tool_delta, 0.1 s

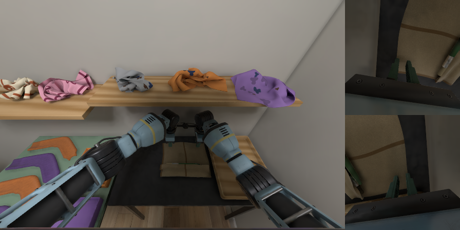R 152 597 405, 0 100 -1, 2 1 100, 19. L -13 594 406, -1 100 -1, 1 -1 -100, 19. Base. Head 0 42. Camera 620, 0 67 74, 100 0 0

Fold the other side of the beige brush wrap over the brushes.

R500502506500500500498 L500499506500500500499 B500500500
